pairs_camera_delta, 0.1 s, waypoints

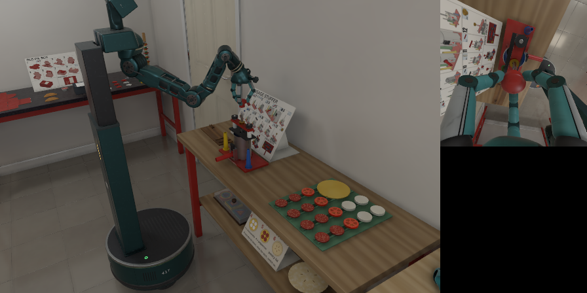R 105 -220 1675, 6 88 47, -97 17 -19, 38, tips 0 -27 151, 23 13 152, -24 14 151. Base. Camera 906, -5 -89 -46

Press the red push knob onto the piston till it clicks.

position x=-1 y=+12 z=+7 rotation rx=-0.3 ry=+0.0 rz=+0.0 grip=-15 thumb thumb_x=+0 thumb_y=+29 thumb_z=-15 index index_x=-36 index_y=-20 index_z=-25 middle middle_x=+36 middle_y=-20 middle_z=-24 | base forward=+0 left=+0 turn_left=+0.0
